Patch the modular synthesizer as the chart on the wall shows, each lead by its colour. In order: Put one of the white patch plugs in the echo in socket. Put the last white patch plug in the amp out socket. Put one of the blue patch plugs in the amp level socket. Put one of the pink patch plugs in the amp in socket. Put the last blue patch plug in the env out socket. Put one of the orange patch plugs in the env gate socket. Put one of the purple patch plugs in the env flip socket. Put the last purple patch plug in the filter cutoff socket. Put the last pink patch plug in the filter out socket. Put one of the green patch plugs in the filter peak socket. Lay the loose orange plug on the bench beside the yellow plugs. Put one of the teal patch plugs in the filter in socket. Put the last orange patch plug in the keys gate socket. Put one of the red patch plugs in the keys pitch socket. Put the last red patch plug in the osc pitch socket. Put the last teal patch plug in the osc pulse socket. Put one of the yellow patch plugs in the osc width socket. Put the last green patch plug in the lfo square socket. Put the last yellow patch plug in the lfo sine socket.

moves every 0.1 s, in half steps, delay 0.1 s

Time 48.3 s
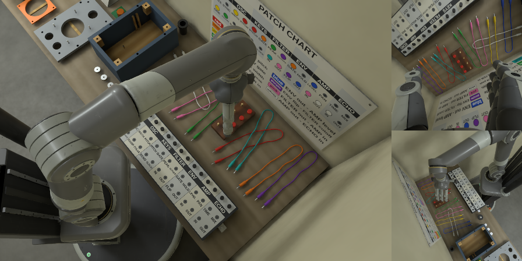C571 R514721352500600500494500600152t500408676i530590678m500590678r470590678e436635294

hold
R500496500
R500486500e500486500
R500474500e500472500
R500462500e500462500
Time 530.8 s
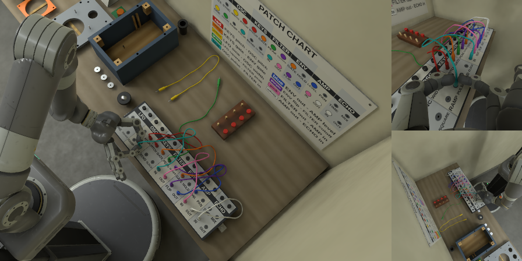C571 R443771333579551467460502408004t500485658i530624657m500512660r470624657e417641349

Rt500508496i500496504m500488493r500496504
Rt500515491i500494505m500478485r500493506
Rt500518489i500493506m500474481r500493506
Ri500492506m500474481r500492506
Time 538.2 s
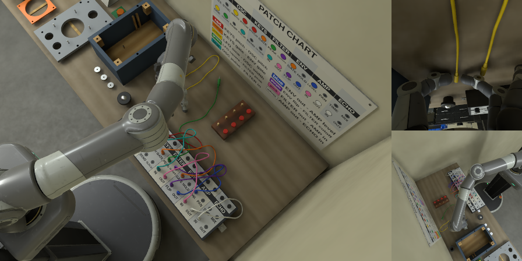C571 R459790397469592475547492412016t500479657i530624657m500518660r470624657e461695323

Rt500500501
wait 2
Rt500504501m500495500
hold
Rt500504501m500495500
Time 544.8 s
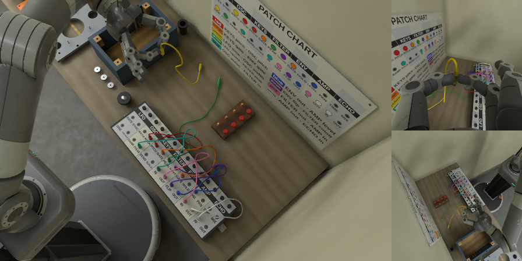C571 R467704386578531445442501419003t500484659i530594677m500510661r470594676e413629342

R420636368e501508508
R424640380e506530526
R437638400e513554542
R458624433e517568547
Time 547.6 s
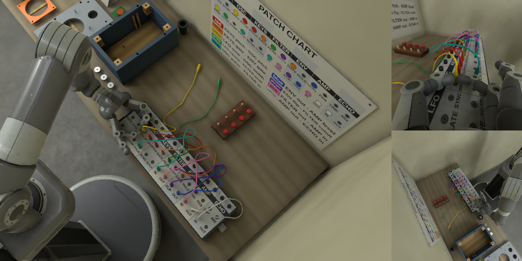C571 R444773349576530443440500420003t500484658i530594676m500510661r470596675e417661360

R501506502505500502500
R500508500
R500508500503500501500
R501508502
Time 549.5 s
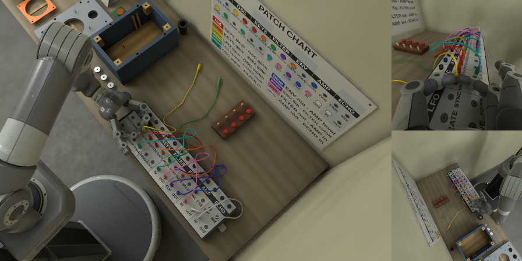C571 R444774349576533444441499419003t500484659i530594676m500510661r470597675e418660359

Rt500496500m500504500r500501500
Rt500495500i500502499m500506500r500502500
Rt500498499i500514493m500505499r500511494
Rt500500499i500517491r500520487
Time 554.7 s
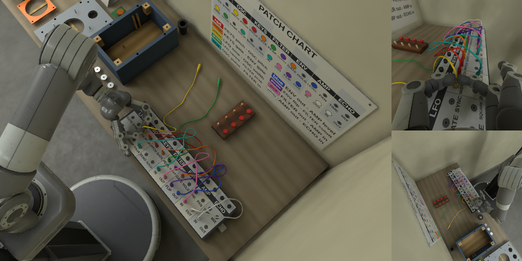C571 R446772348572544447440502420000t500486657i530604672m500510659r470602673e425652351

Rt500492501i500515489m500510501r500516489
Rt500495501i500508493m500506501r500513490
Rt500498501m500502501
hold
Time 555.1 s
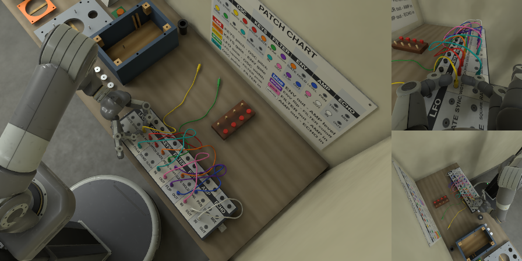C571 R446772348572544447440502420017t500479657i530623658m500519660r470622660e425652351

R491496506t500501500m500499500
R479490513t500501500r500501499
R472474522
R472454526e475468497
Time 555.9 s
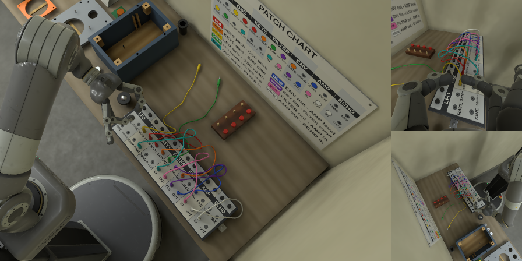C571 R443753357571546447439503421016t500479658i530624657m500519660r470623658e418641348

R590420559542528518500e544438405
R597426560544528519500e541456413
R599430564546528518500r500502498e537472425
R597432565545528516500e535484437
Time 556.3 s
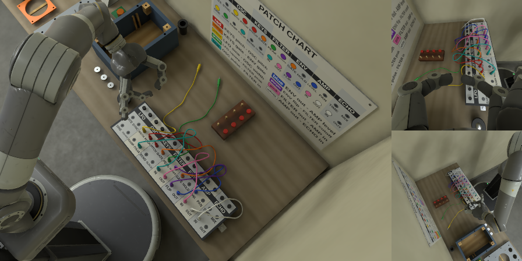C571 R462736371552571452423515439016t500479658i530624657m500519660r470623658e426627329

R600452561543528517500e542504453
R603482558544528519500e552526464
R593526549546528518500e560540467
R577566536546528518500e563546464
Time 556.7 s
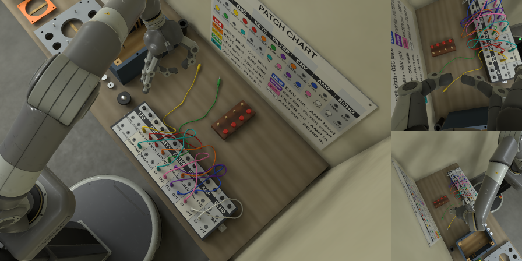C571 R483728385531590469409519464016t500479658i530624657m500519660r470623659e436628318

R563590524546528518500e567552458
R556598521547528516500e566556450
R552602518547528516500e565562446
R552604518548526517500e564570444
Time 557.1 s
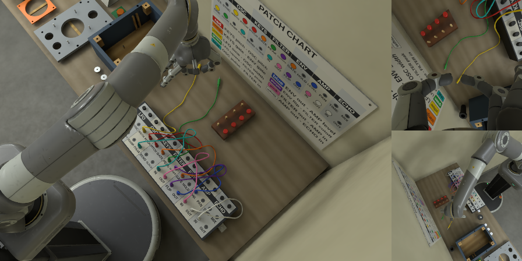C571 R496748391514599497401514491016t500479658i530624657m500519660r470623659e450640311

R552604518548528517500e561578441
R550604517546528518500
R543592515541524516500
R535576512536520514500
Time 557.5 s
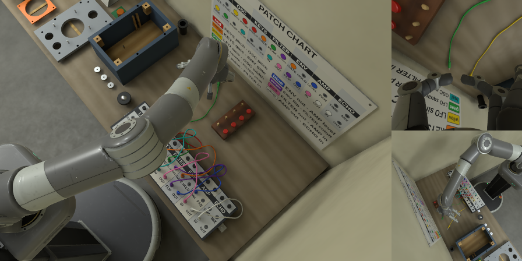C571 R507770396503596527401499515016t500479658i530624657m500519660r470623659e463658300

R520548507523512508500
R507522501510506503500
hold
hold
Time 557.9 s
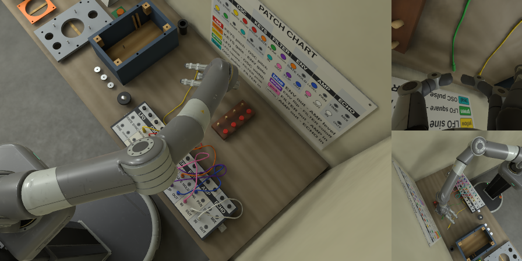C571 R512778398501592540403491522016t500479658i530624657m500519660r470623659e468670293

hold
hold
R500516506500496500500
R505532513499492498500
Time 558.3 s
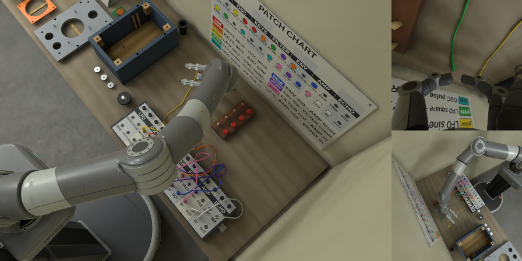C571 R511778398501592540403492522016t500479658i530624657m500519660r470623659e468670293

R507544519499490498500
R507544519500490500500
R504536511
R502524506
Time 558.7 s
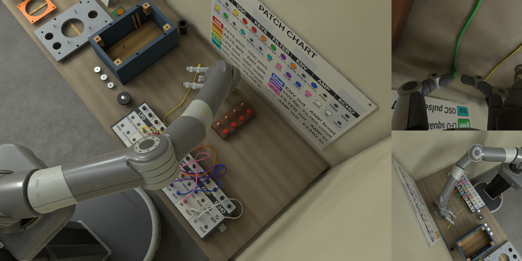C571 R513788402498592540401492515016t500479658i530624657m500519660r470623659e469679297

R501516502
R500512500
hold
hold
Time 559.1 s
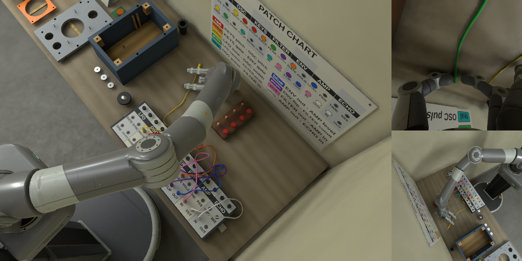C571 R513790402499592540401492515015t500480657i530624657m500519660r470623659e469682299

R500504500500500500500t500503501m500496500r500502498
Rt500504501m500495500
Rm500495500
Rt500503501m500495500
Rt500503501m500495500
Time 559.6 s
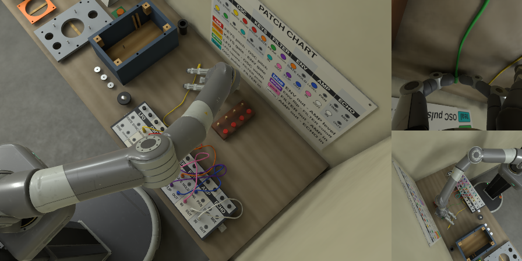C571 R514790402499592540401493515008t500483657i530624657m500514660r470622659e469682299

Rt500503500m500495500
Rt500501499i500499501m500496498r500502498
Ri500497503m500496496r500500499
Ri500496504m500496497r500499500
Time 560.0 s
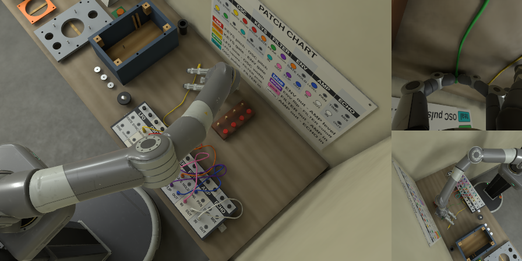C571 R513790402499592540401493515004t500484658i530624657m500511660r470621660e469682299

R498500501t500503499i500494505m500495498
R497496499i500494505r500502498
R500490500r500503497
R502484499i500495504r500503497
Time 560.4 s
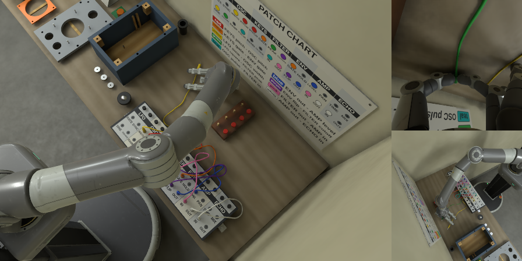C571 R513790402499592540401492515004t500484658i530618662m500511660r470616665e469682298

R500478500t500504498i500495503m500494497r500502498
R498472501i500494504m500493496r500501499
R500470500t500505497i500492505m500492496r500500499
R500474500t500506497i500492505r500499500e500492489
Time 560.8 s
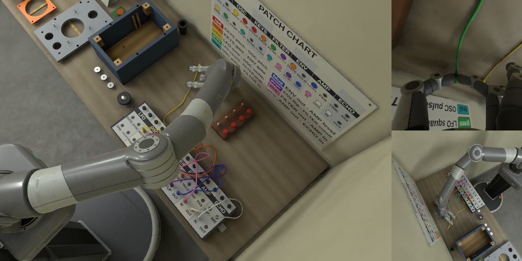C571 R513785402499592540401492515004t500484658i530612667m500511660r470611668e469679298

R500486500i500492505m500491495r500499500e503504490
R500496500i500492505r500501499e501502497
Ri500492504r500503498
hold
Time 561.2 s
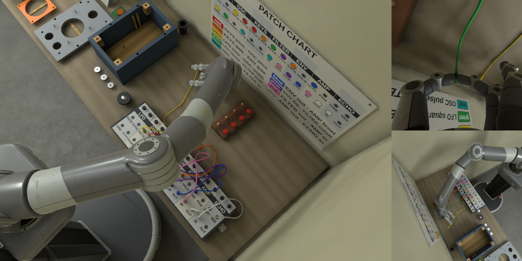C571 R513782402499592540401492515003t500484658i530602673m500511660r470604672e469678296

R497494499t500507496i500496502m500489494r500504497
R486464493497498499500t500509495i500498501m500487492
R473432487494496496500i500498501m500486492
R461412483481488484500t500510494m500485491
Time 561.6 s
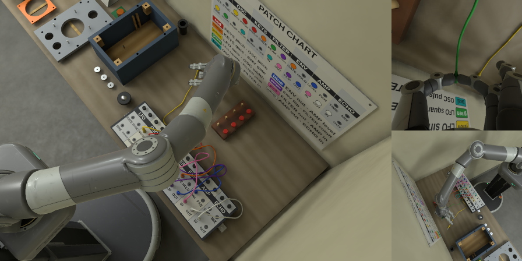C571 R512779401499592539401493514003t500484658i530597675m500511660r470604673e469675295

R450408481466478475500i500501500r500506496
R436412480458474471500i500502499m500484491r500507495
R424420472457474472500t500511494i500504498m500483490r500508495
R412428462455474473500t500511493i500504498m500482489r500508495e426402547
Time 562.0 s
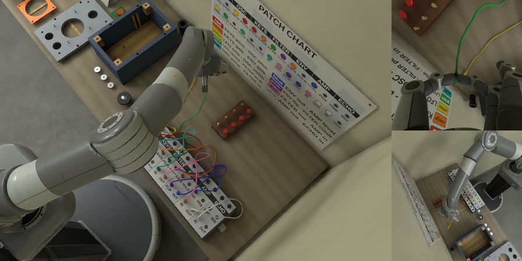C571 R499758396513598516401514497003t500485658i530597675m500511661r470604673e459650300

R399436456453474474500t500512493i500505497r500508495e421412545
R389444454453474474500t500512492i500504498m500481488e415420545
R383448450455476473500t500513492e410428545
R382462442455476475500m500480487e416444542
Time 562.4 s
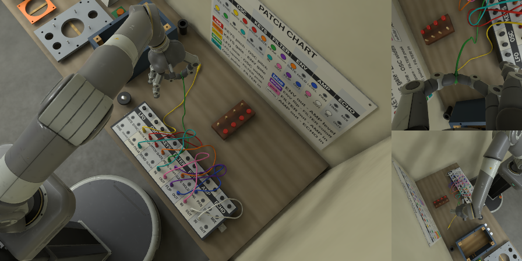C571 R477744385533594489409529471003t500485658i530603672m500511661r470612668e442629309

R384480436454476477500e425462545
R388502430451476481500t500514491i500499500m500478486e440484554
R392522429450474483500t500515491m500477485r500499500e453504566
R401534430450474483500e460520578
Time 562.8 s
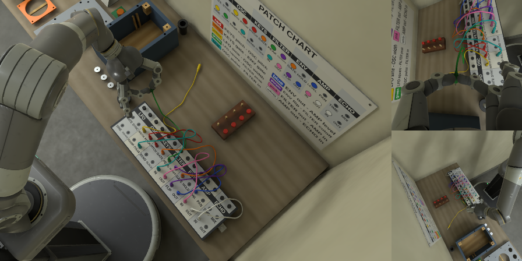C571 R452741370553579468422529444003t500485658i530603672m500511661r470612667e425619318

R411540432452472483500t500516490i500499501m500476483r500497502e462536588
R421544437452472483500t500516489i500498501m500475482r500493504e459550596
R431546446453472480500e453566605
R450546460456472477500i500497501m500473481r500495503e445580610
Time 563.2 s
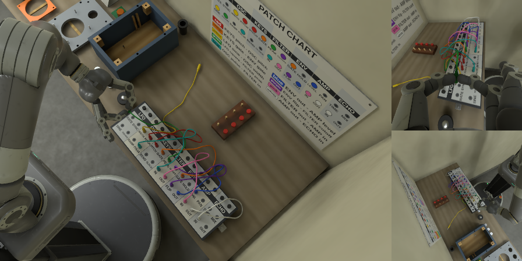C571 R434749355570557457440515421003t500485659i530601673m500511661r470607670e416626336

R469546471459474473500t500517488i500498501r500494503e439590606
R486550480470480478500t500515490i500496502m500476483r500494503e450588585
R497554486483488485500i500496502m500475482r500494503e470576559
R504548490493494494500t500513492i500494503m500479487r500493503e490556534
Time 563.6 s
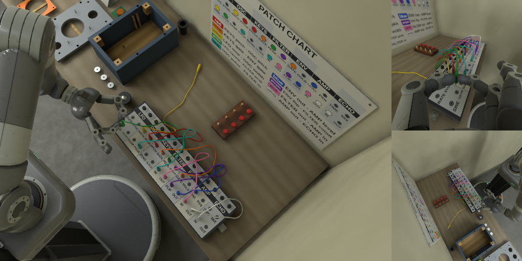C571 R429759349586532460457501410003t500485659i530598675m500511661r470600674e404644357

R503538492t500510493m500483489r500494503e503536518
R503520497t500510494m500484490
Rt500509494i500499500
R499500498i500501500
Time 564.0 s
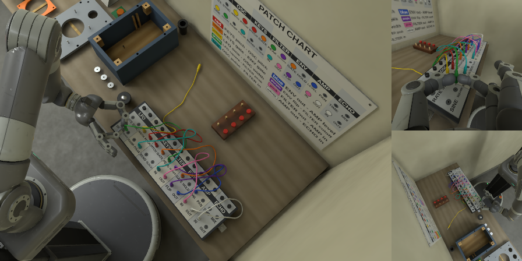C571 R430766348587530460459500409003t500485658i530593677m500511661r470594677e403654363

Rr500501499
hold
hold
R496512501496500495500
R495524504493500492500
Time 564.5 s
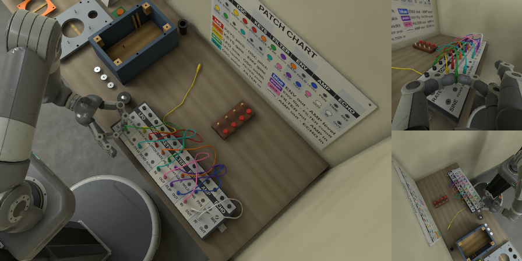C571 R429766348587530461458500409003t500485658i530594677m500511661r470594676e403653363

R495524504
R500516500499500498500
R505512496
R504512499
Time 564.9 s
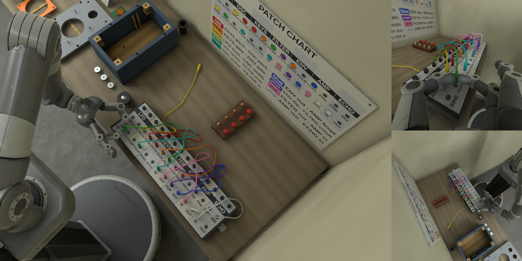C571 R429771348588525459458499409003t500485658i530594677m500511661r470594676e399660367

R502508499e509510501
R499506498
R500506500501500502500t500511493i500500499m500482488
R500506500501500504500t500513492m500479486
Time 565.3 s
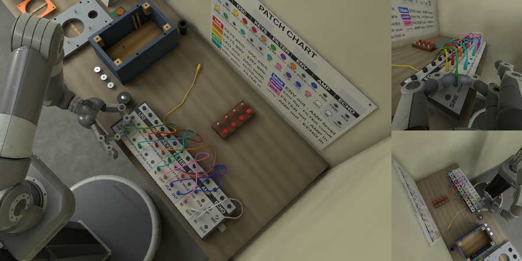C571 R429772348588525459458499409003t500485658i530594677m500511661r470594676e401662367

R500504500502500506500t500515491m500477484
R499504498502500506500t500516489i500501500m500474482
R499504498502500506500t500518487m500472479
R500506500502500506500t500519486m500471478
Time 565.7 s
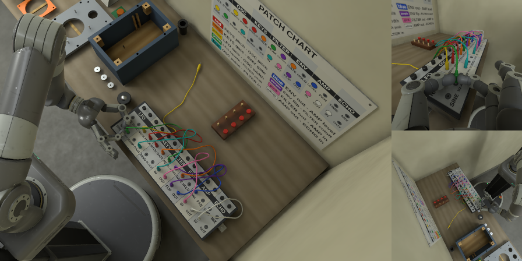C571 R429773348587528460458499409002t500485659i530594676m500511661r470594676e402661366

R500506500502500506500
R500506500502500506500
hold
hold
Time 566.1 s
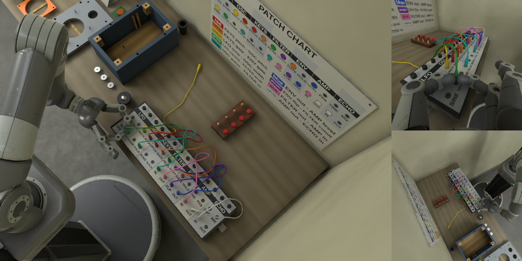C571 R429773348586532461459499409002t500485659i530595676m500511661r470594676e405659365

R500500500500500500500
hold
hold
hold
